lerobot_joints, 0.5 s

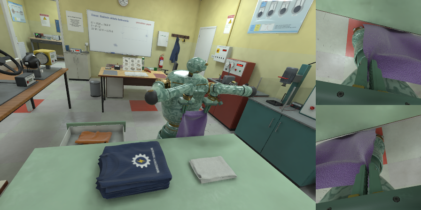R joints 102 32 -73 137 -114 121 66, 300 -98 988, -10 3 -99, 0 -100 -3, 5. L joints 116 35 -87 137 -99 103 70, 299 101 988, -14 -4 -99, 1 -100 4, 6. Torso joints 247. Base. Camera 1167 -595 1459, -87 28 -41, 25 96 13
{"right_j1.pos": 101.8, "right_j2.pos": 31.9, "right_j3.pos": -73.4, "right_j4.pos": 137.2, "right_j5.pos": -113.9, "right_j6.pos": 120.8, "right_j7.pos": 65.9, "right_grip.pos": 5, "left_j1.pos": 115.9, "left_j2.pos": 35.0, "left_j3.pos": -87.4, "left_j4.pos": 136.5, "left_j5.pos": -99.3, "left_j6.pos": 102.9, "left_j7.pos": 69.6, "left_grip.pos": 5, "t1.pos": 246.5, "forward.pos": 0.0, "left.pos": 0.0, "turn_left.pos": 0.0}

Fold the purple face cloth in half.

{"right_j1.pos": 101.8, "right_j2.pos": 32.6, "right_j3.pos": -75.2, "right_j4.pos": 135.7, "right_j5.pos": -115.4, "right_j6.pos": 120.1, "right_j7.pos": 63.8, "right_grip.pos": 6, "left_j1.pos": 115.3, "left_j2.pos": 35.2, "left_j3.pos": -89.0, "left_j4.pos": 134.7, "left_j5.pos": -100.6, "left_j6.pos": 102.7, "left_j7.pos": 67.4, "left_grip.pos": 7, "t1.pos": 246.5, "forward.pos": -0.1, "left.pos": 0.1, "turn_left.pos": 0.0}
